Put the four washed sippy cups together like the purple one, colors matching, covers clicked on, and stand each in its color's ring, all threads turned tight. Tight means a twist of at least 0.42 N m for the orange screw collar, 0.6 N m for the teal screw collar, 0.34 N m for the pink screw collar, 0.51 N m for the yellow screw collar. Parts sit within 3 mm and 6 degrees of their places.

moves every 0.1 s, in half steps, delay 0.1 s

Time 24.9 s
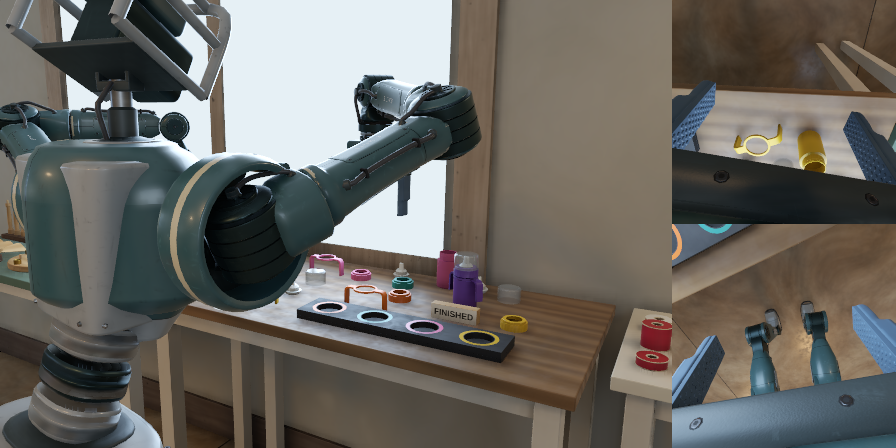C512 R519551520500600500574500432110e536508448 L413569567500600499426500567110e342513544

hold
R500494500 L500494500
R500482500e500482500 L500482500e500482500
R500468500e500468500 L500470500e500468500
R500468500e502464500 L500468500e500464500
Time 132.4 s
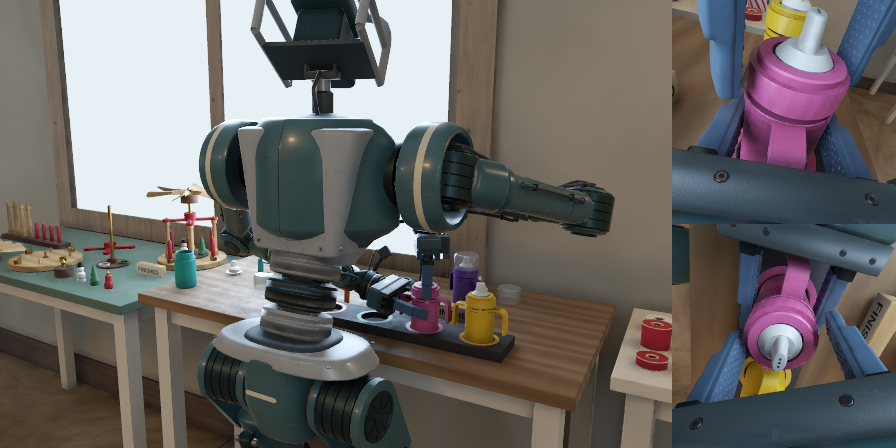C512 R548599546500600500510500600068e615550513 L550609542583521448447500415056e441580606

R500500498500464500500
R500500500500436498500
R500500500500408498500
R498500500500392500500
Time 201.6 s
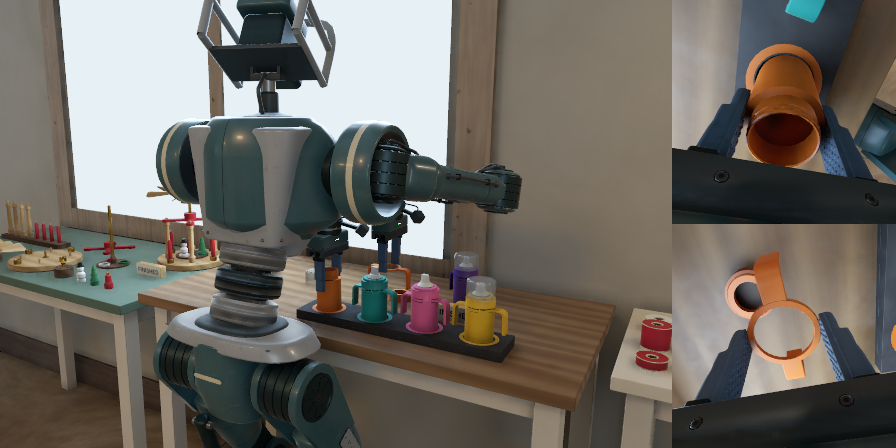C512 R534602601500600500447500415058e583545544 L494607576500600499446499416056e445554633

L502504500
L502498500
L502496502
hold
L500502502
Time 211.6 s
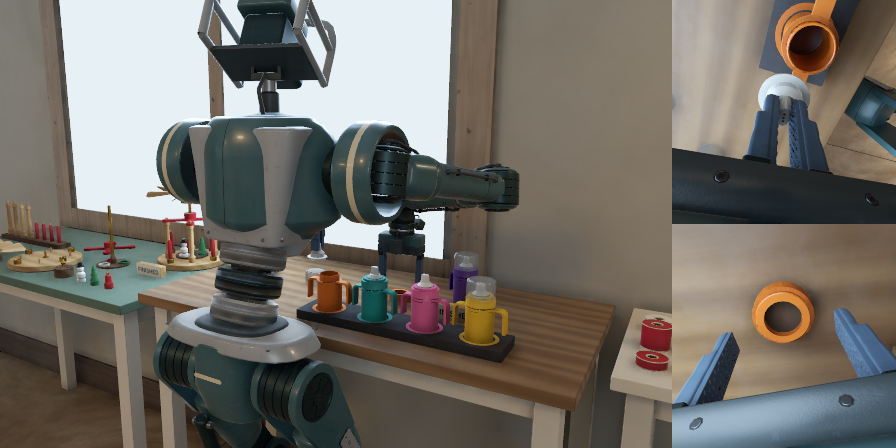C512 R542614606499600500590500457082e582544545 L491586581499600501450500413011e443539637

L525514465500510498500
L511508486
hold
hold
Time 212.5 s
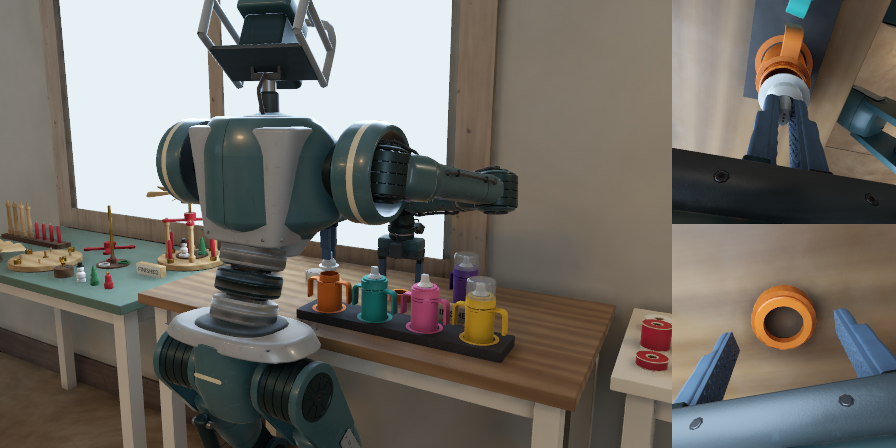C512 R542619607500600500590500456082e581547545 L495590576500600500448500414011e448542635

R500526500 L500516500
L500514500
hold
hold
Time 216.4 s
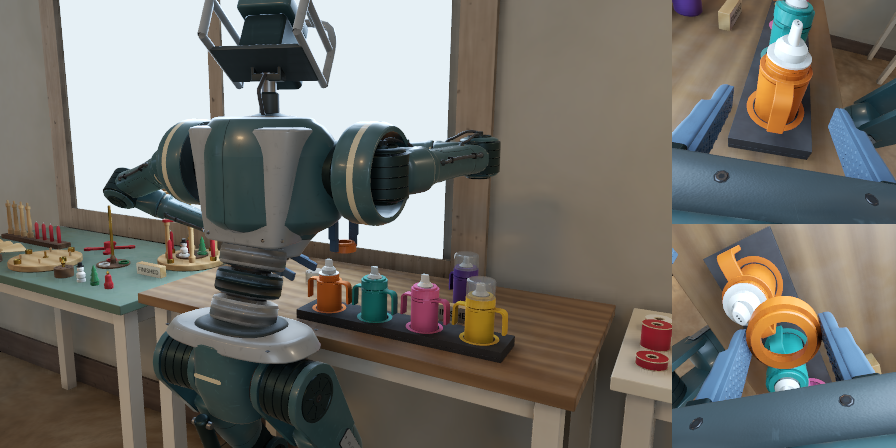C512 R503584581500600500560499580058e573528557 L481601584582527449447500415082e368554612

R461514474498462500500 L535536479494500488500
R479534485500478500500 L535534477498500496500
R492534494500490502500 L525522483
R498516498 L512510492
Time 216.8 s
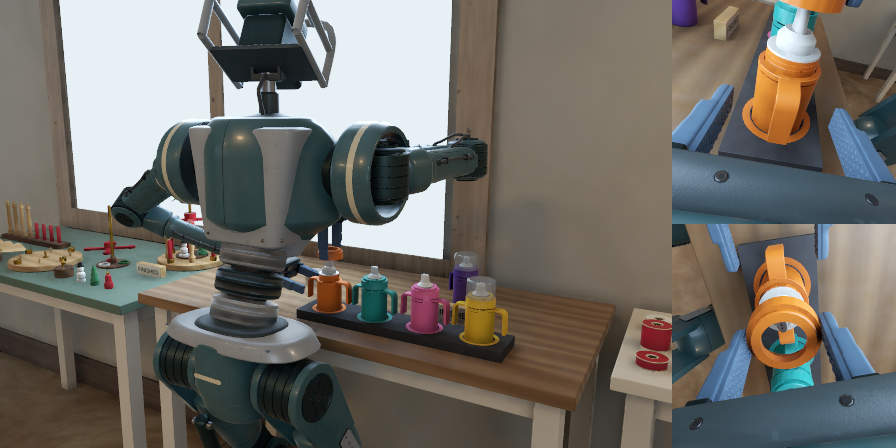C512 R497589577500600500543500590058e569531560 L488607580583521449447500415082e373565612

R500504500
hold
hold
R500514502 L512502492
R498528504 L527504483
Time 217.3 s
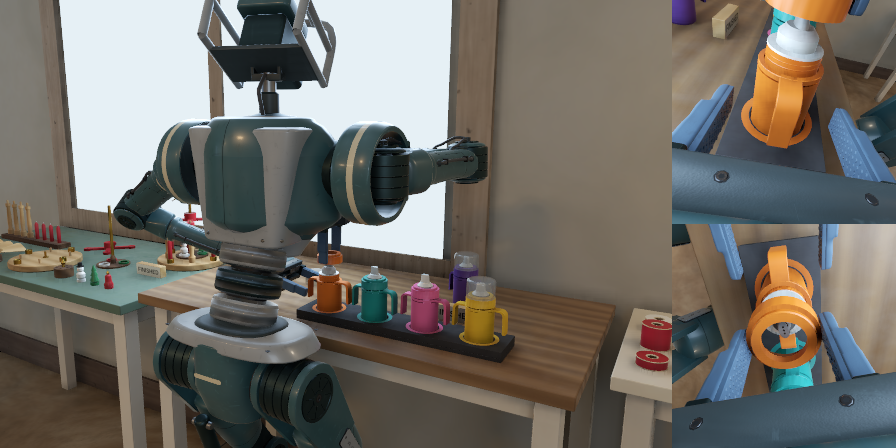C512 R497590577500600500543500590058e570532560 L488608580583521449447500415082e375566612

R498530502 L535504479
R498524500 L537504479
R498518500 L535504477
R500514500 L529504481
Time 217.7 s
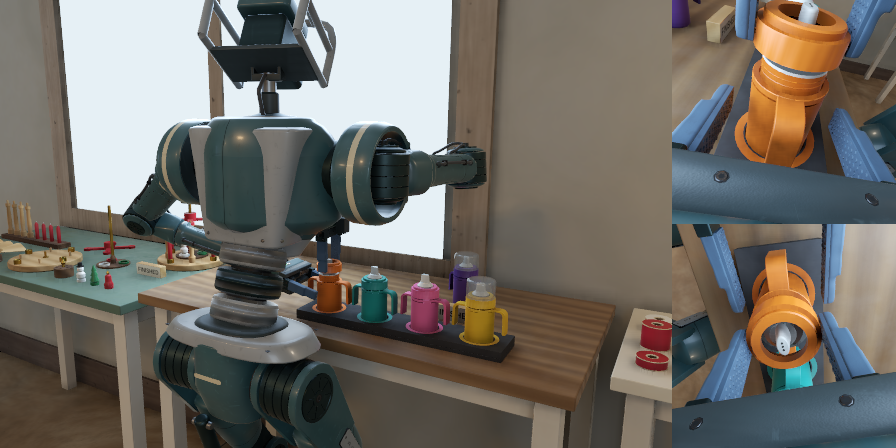C512 R496596578500600500543500590058e569535561 L496609575583521448447500415082e381572614

R500512500 L516502489
R500508500
hold
L500500502500500498468
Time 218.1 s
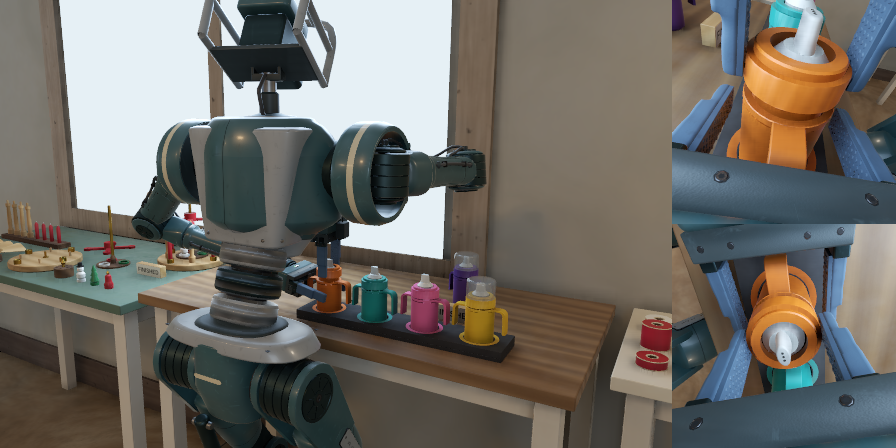C512 R496598577500600500543500590058e569536561 L499609573583521449447500415082e384573615

hold
L500500500
hold
hold
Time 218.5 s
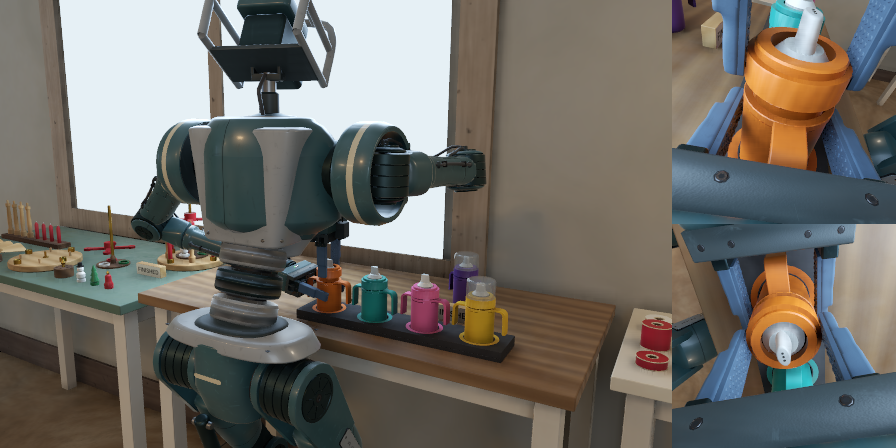C512 R496598577500600500543500590058e569536561 L499609573583521449448500415057e383573614

R500502500500500498500
hold
L500500498500500502492
R502502502500500500500
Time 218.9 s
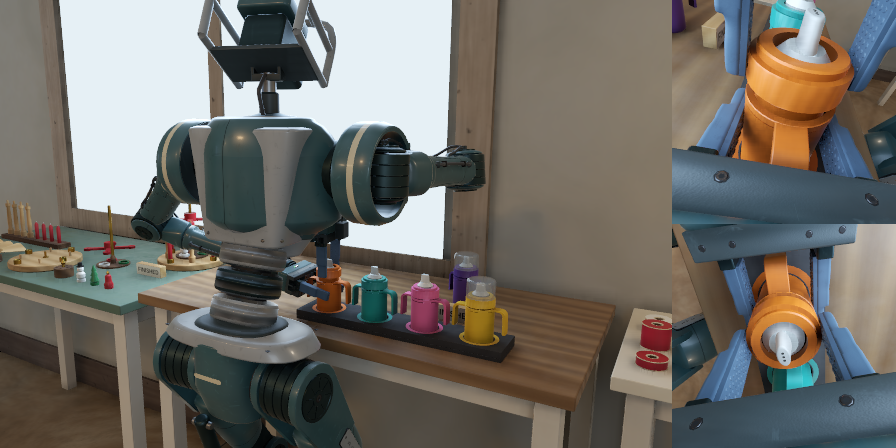C512 R496598577501600500543500590058e569536561 L499609573583521449447501415056e383573615

hold
hold
hold
hold
R500504502500524500500
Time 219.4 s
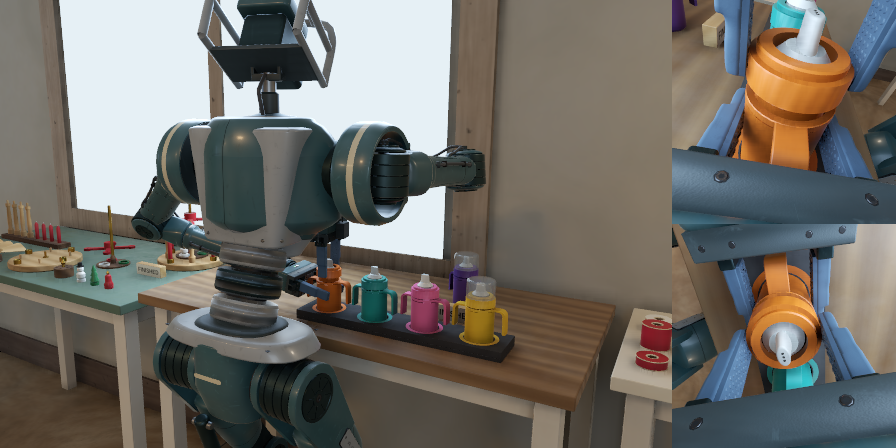C512 R496598577500600500543500590058e569536561 L499609573583521449448500415056e384573615

R500504502500554500500
R500504502502584500500
R500504502502606500500
R502504502500616500500
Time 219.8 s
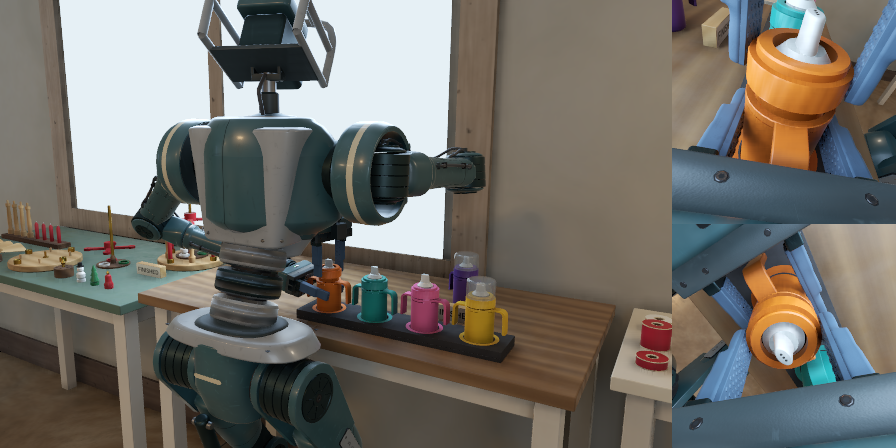C512 R496598577500600500585500552058e569538561 L499609573583521449447500415056e384573615

R502504502500618500500 L500500498498500500500
R500504502500618500500
R500504502502620500500
R500504502502620500500
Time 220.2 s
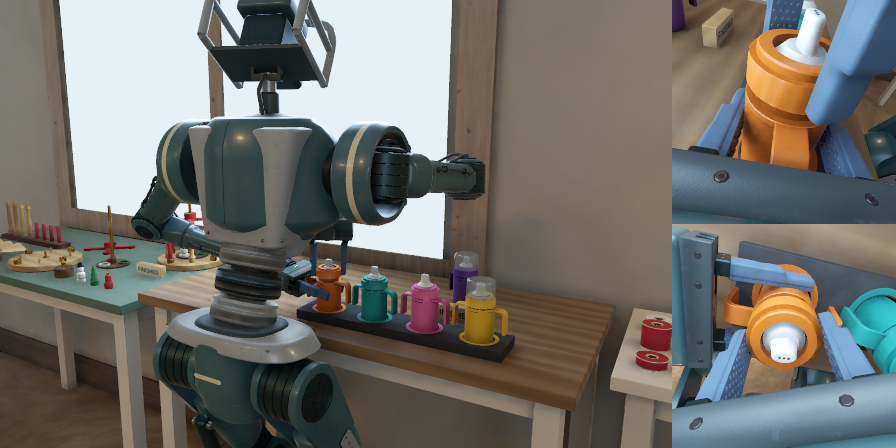C512 R496598577500600500598499478058e569540560 L499609573583521449448500415056e383573614

R502502502500618500500
R502502502500620500500
R500502502502620500500
R500502502502618500500
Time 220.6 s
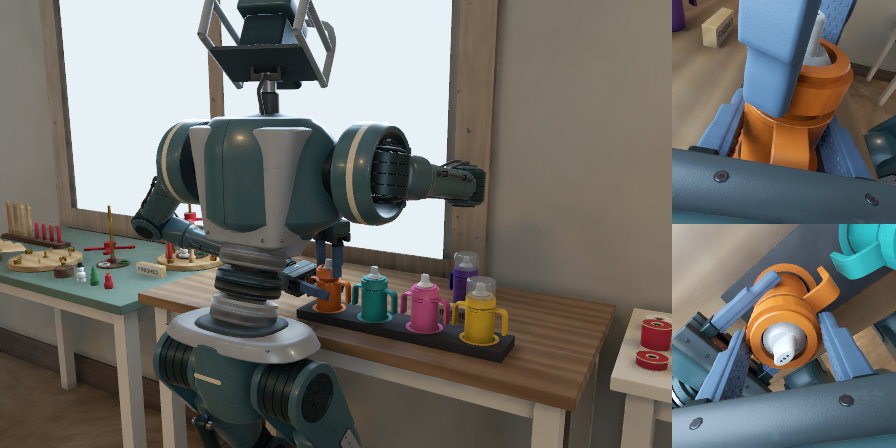C512 R497598577501600500534499406058e569545560 L499609573583521449448500415056e383573615

R500502502502618500500
R500502502502618500500
R500502502502618500500
R500502502502620500500
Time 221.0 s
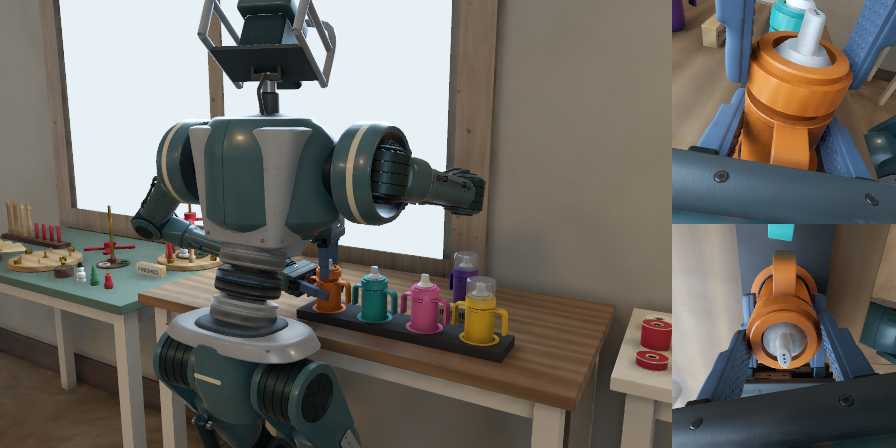C512 R497598577501600500449500414058e568550559 L499609573583521449447500415056e383573614

R500502502502618500500
R500502502502618500500e498508498
R500502502502618500500e502500498
R500502502502618500500
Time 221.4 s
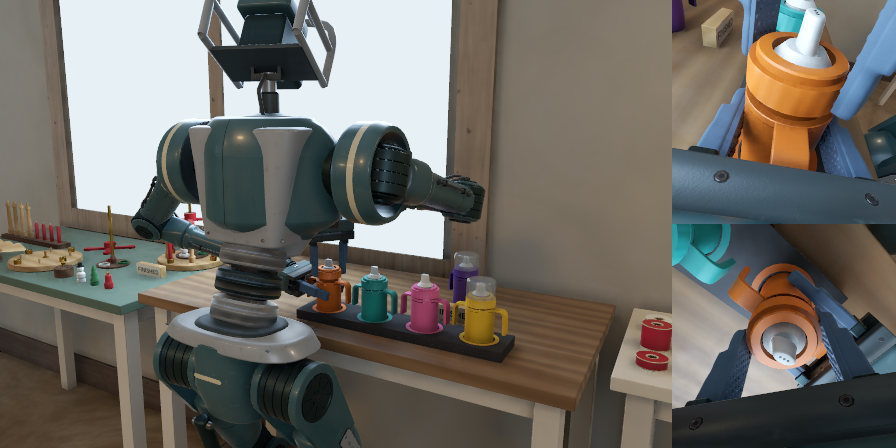C512 R496599577501600500401500485058e568552558 L499609573583521449447500415056e383573614

R500502502502618500500e500502500
R500502502500616500500e502492502
R500502502500616500500
R500502502502618500500
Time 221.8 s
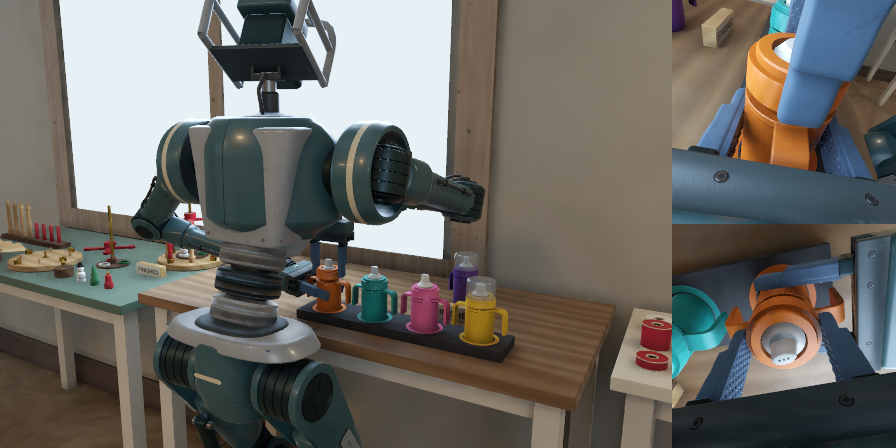C512 R496599577501600500426501567058e568553558 L499609573583521449448500415056e383573614

R500502502502614500500
R500502502500592500500
R500502502500566500511
R500502502502536500500
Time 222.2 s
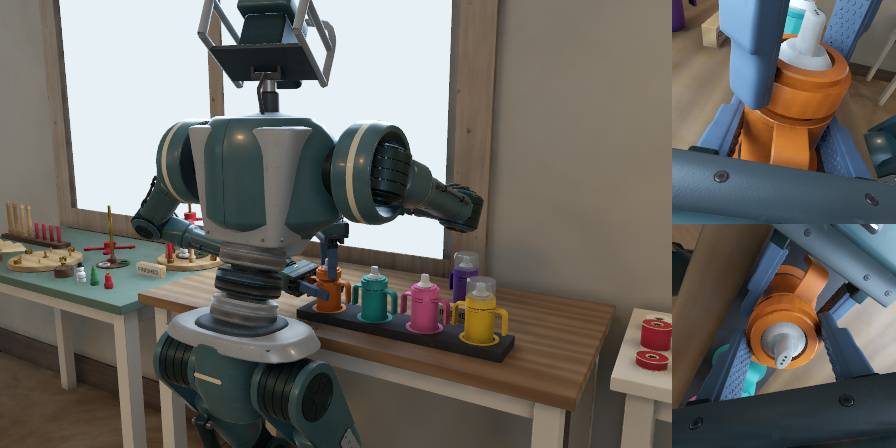C512 R496599577501600500487501599064e566558557 L499609573583521448447500415056e383573614

hold
R500500500500502500500
R500500500500496500500
R500500500500474500500
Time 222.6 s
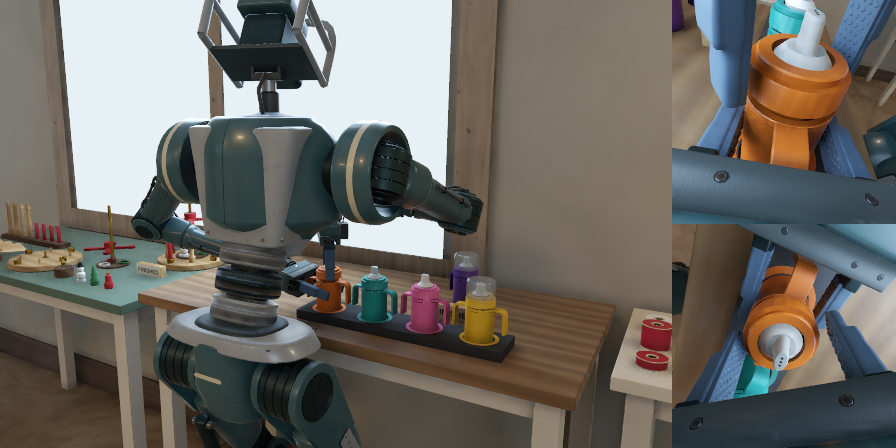C512 R496599577501600500491500600069e566558557 L499609573583521449447500415056e384573614

R500500500500448500500
R500500500500420500500
R500500500500396500500
R502500500500384500500
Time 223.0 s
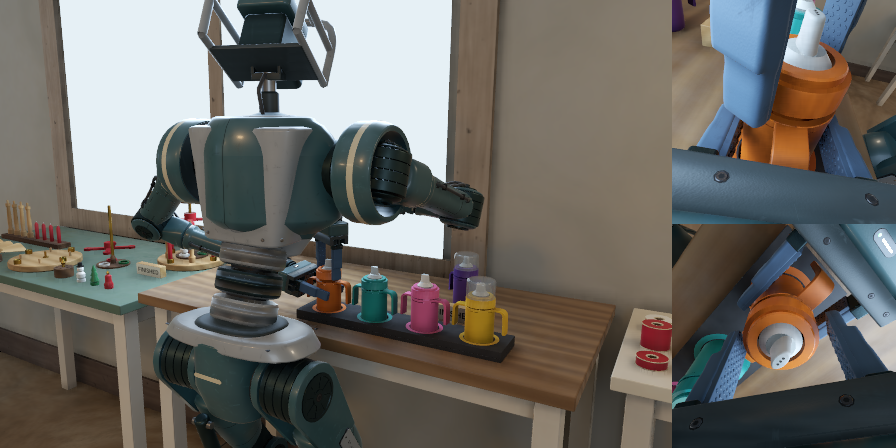C512 R496599577501600500438500579069e567554557 L499609573583521449447500415056e384573614

R502500500500382500500
R500500500500384500500
R500500498500384500500
R500500500500382500500
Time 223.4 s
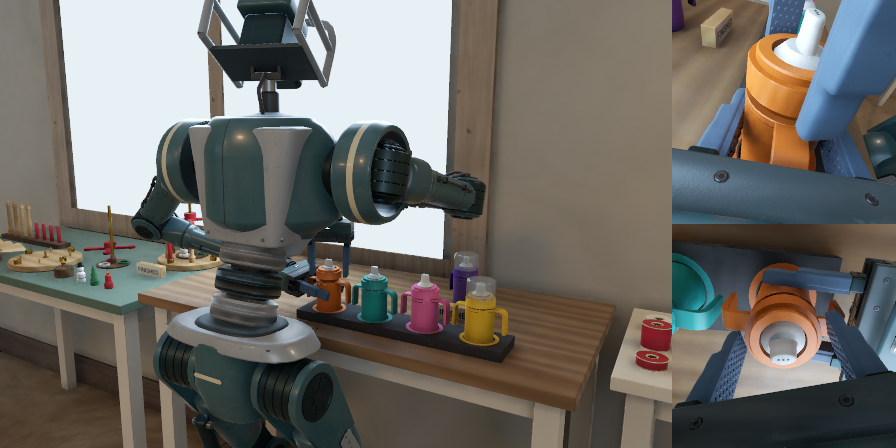C512 R497599577500600500400500502069e568549558 L499609573583521449447500415056e384573614

R500500500500384498500
R500500500500384500500
R500500500500382500500
R502500500500382500500
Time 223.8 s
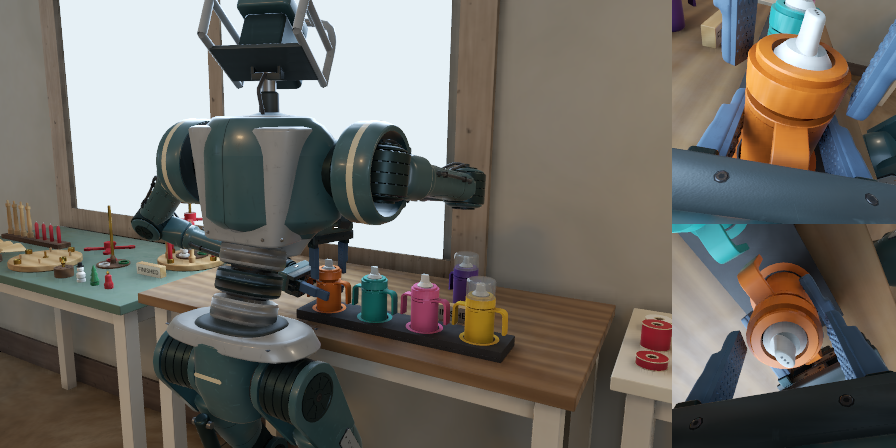C512 R497599577500600500436500423069e569544559 L499609573583521449448500415056e384573614

R500500500500384500500
R500500500500384500500
R500500500500382500500
R500500500500382500500
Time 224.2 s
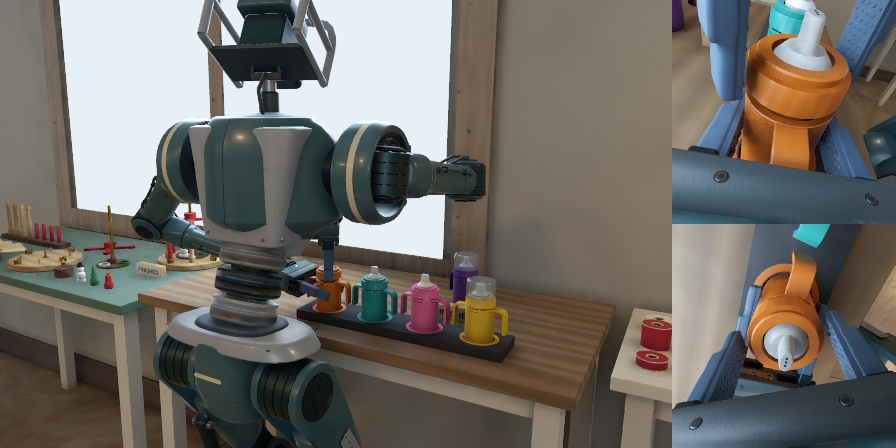C512 R497599577500600500519500402069e569540560 L499609573583521449447500415056e384573614

R500500500500386498500
R500500500500408500500
R500500500498432500485
R500500500498464500500
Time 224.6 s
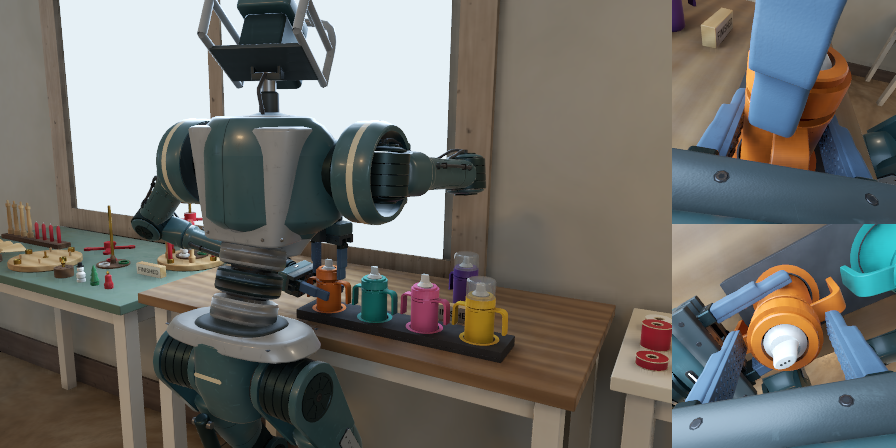C512 R497599577500600500578500437067e569538561 L499609573583521449448500415056e383573614

hold
hold
R500500502502506500500
R500500502502526500494
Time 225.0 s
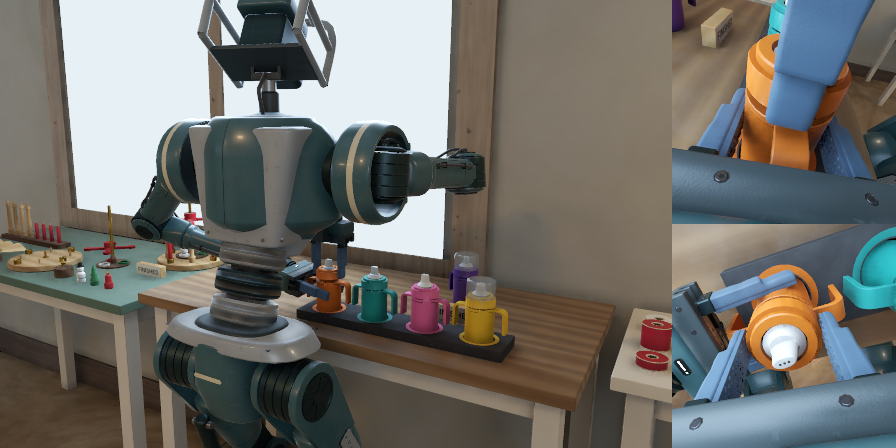C512 R497599577500600500580500440059e569538561 L499609573583521449447500415056e383573614

R500500500500550500500 L500500500
R500500500500582500500
R500500502502606500500
R500500502502616500500
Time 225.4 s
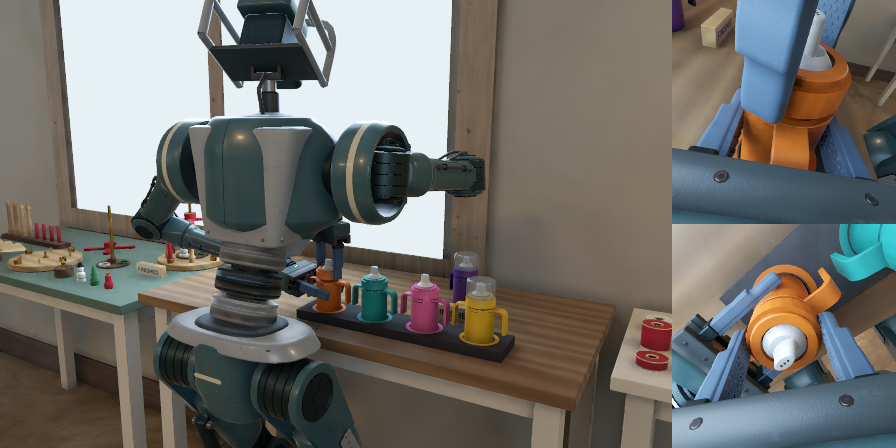C512 R497599577501600500535500406059e569540560 L499609573583521449447500415056e383573614

R500500502502618500500
R500500502502618500500
R500500502502616500500
R500500502502618500500
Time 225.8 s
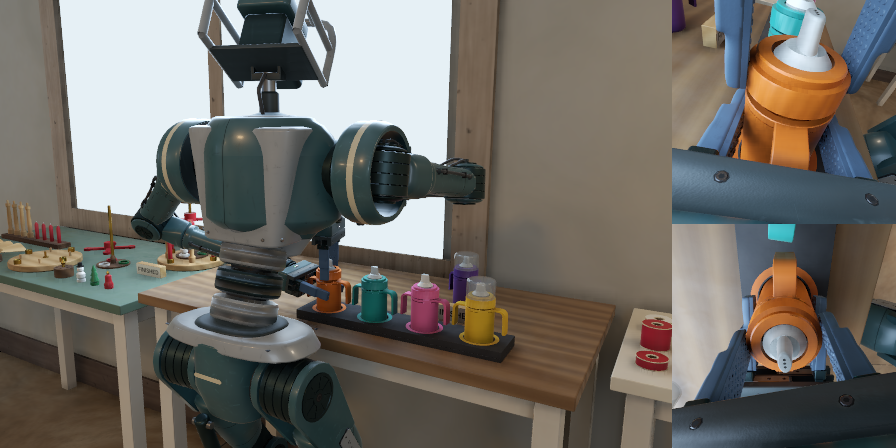C512 R497599577501600499449500414059e569544560 L499609573583521449447500415056e383573614

R500500502502616500500
R500500502502616500500
R500500504502618500500e500516496
R500500504502618500500
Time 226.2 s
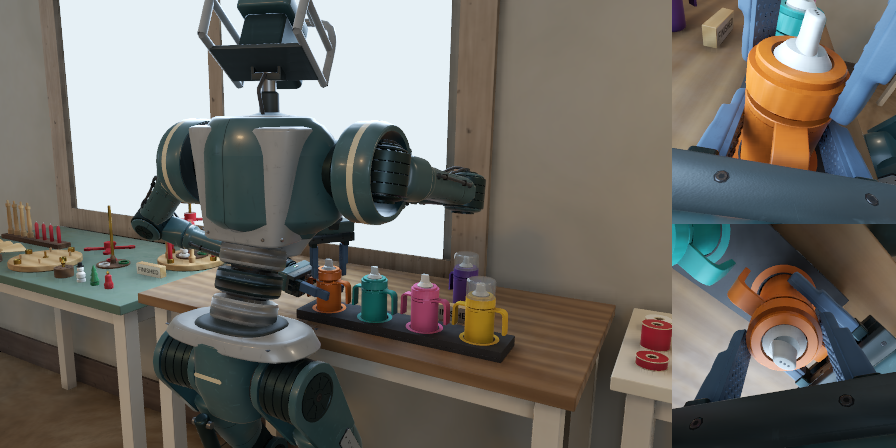C512 R497600577500600499401500485059e568549559 L499609573583521449448500415056e383573614

R500500504502618500500
R500500504502618500500
R500500504502618500500
R502500504502618500500
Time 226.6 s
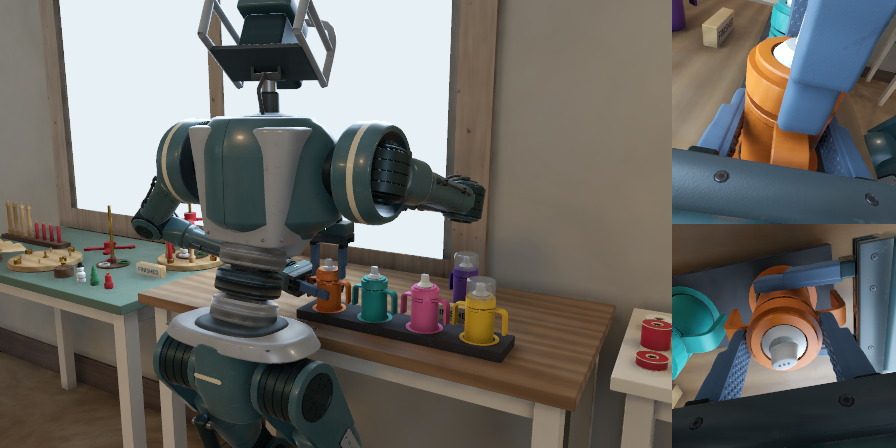C512 R496600577500600499426501567059e568554558 L499609573583521449448499415056e384573614

R502500502502614500500
R502500502502594500500
R502500502502568500500
R502500502500536498500
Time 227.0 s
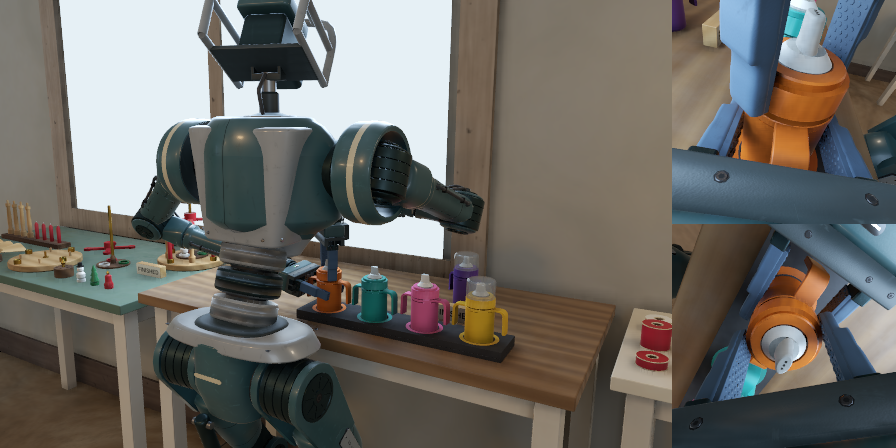C512 R496600577500600500487500599059e567559556 L499609573583521449448500415056e384573615

hold
R502500502502502500500
R502498502502500500500
R502498502502500500510
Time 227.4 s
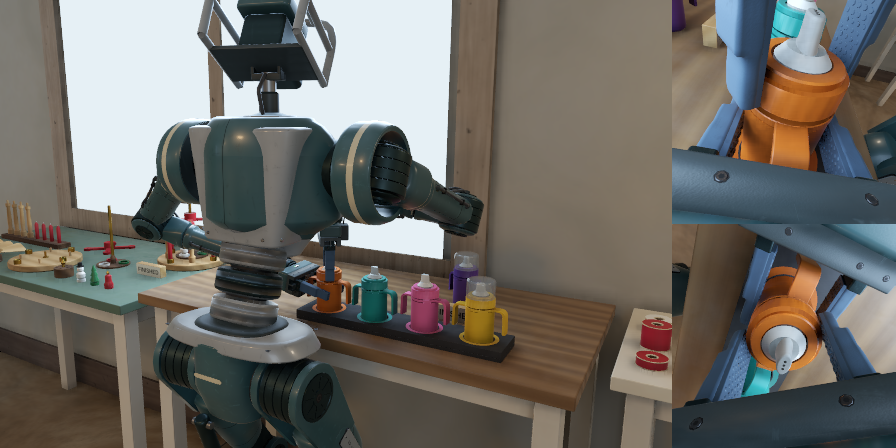C512 R497600577500600500493500600059e567559556 L499609573583521449448500415056e384573615

hold
hold
hold
R500502500500494500500
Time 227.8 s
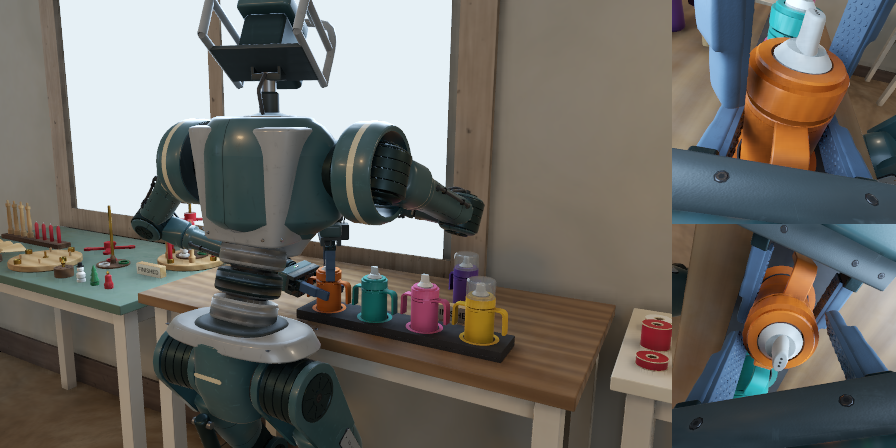C512 R497600578500600500493500600069e567559556 L499609573583521449448500415056e383573614

R500502500500474498500
R500500500500450498500
R498500500500420500500
R500500500500396500500
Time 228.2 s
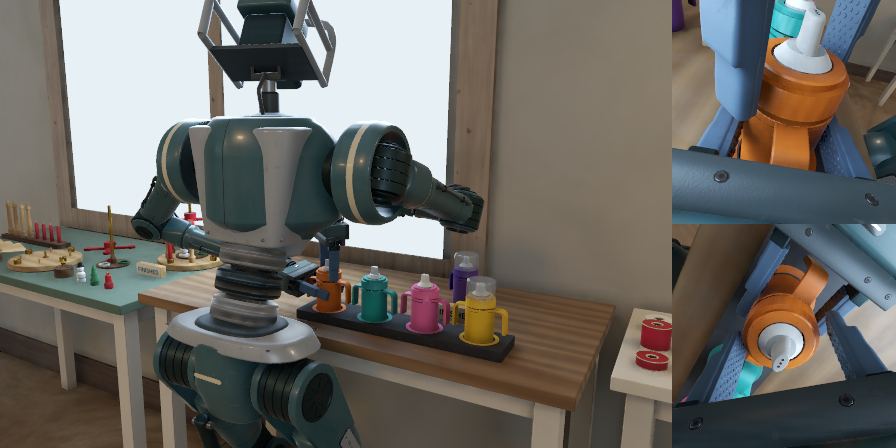C512 R497600578501600500466500594069e567557557 L499609573583521449447500415056e383573614

R500500500500386500500
R500500500500384500500
R500500500500386500500
R500500498500386498500
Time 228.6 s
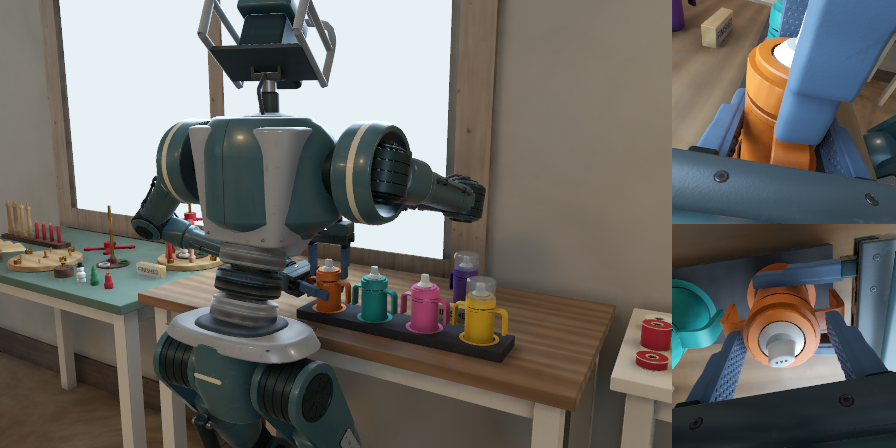C512 R497600578500600500403500525069e568551558 L499609573583521449447500415056e383573614

R500500500500384498500
R500500500498384500500
R500500500498386500500
R502500500500384500500
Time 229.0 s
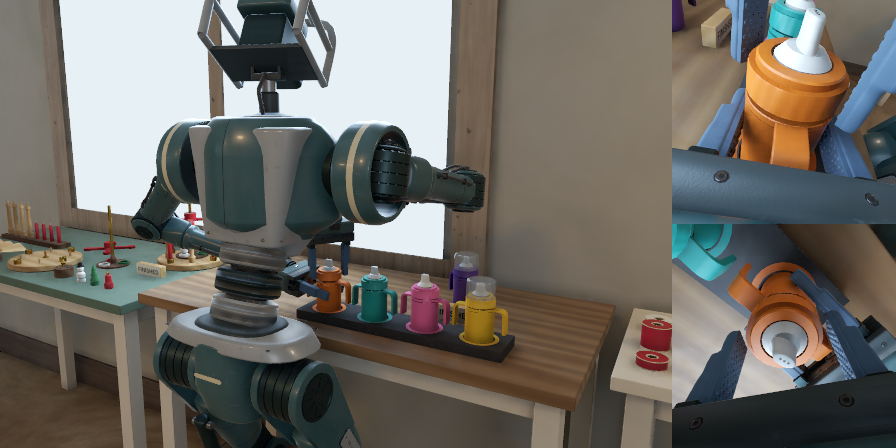C512 R497600578501600500413500451069e568547559 L499609573583521449447500415056e383573614

R500500500500384500500
R500500500500388500500
R500500500500410500500
R500500500500436500485
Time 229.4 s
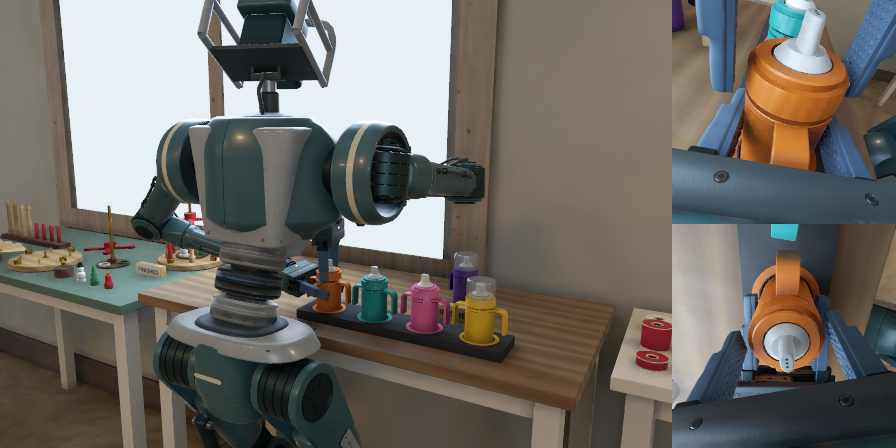C512 R497600578501600500485500401069e569542560 L499609573583521449448500415056e383573614

R500500500500464500500
hold
hold
R500500502500504500500
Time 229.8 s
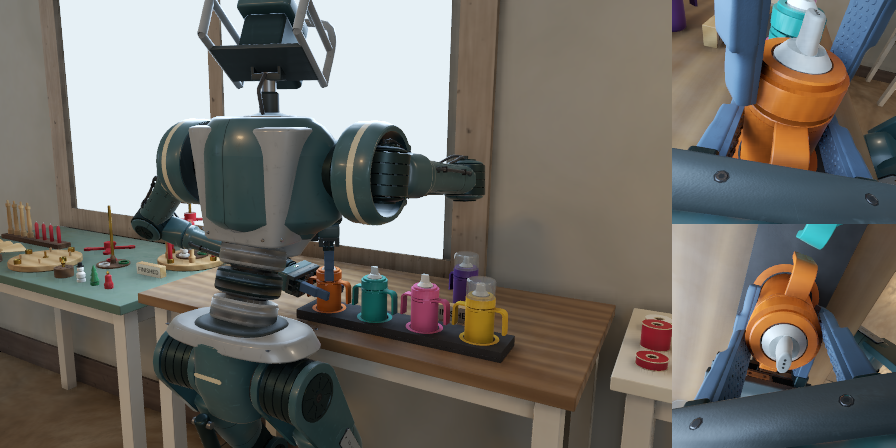C512 R497600577501600500501500400059e569541560 L499609573583521449448500415056e383573614

R500500502500522500494
R500500502500546500500
R500500502500574500500
R500500502502596500500
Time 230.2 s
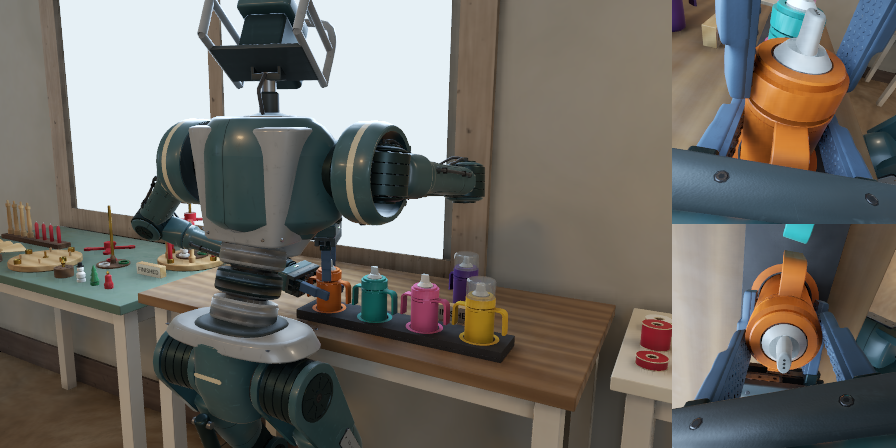C512 R497600577501600499469500405059e569543560 L499609573583521449448499415056e383573614

R500500502502606500500
R500500502502606500500
R500500502502606500500
R500500502502606500500
